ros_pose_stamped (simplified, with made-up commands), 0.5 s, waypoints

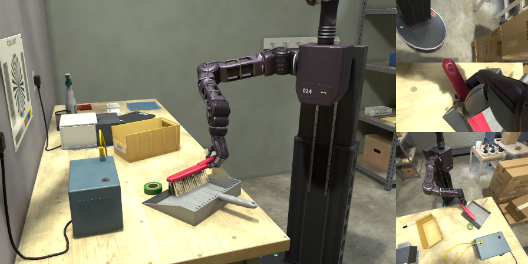R 494 -237 55, 23 -55 -80, -1 82 -57, 2, tips 13 25 103, 18 40 103, 4 39 102, -10 42 102, -23 47 91. Camera 1487 415 556, -78 -55 -30, -58 82 0
pose: {position: {x: 0.4943, y: -0.2373, z: 0.0551}, orientation: {x: -0.037, y: 0.948, z: -0.296, w: 0.108}}
gripper: {position: 0.0019}
thumb: {thumb_x: 0.0130, thumb_y: 0.0250, thumb_z: 0.1030}
index: {index_x: 0.0185, index_y: 0.0403, index_z: 0.1033}
middle: {middle_x: 0.0039, middle_y: 0.0387, middle_z: 0.1025}
ring: {ring_x: -0.0103, ring_y: 0.0418, ring_z: 0.1017}
little: {little_x: -0.0232, little_y: 0.0473, little_z: 0.0908}

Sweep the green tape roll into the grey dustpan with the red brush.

pose: {position: {x: 0.4406, y: -0.1967, z: 0.0547}, orientation: {x: 0.028, y: 0.949, z: -0.300, w: 0.089}}
gripper: {position: 0.0000}
thumb: {thumb_x: 0.0130, thumb_y: 0.0494, thumb_z: 0.0945}
index: {index_x: 0.0166, index_y: 0.0329, index_z: 0.1002}
middle: {middle_x: 0.0040, middle_y: 0.0305, middle_z: 0.0973}
ring: {ring_x: -0.0079, ring_y: 0.0285, ring_z: 0.0932}
little: {little_x: -0.0214, little_y: 0.0433, little_z: 0.0894}
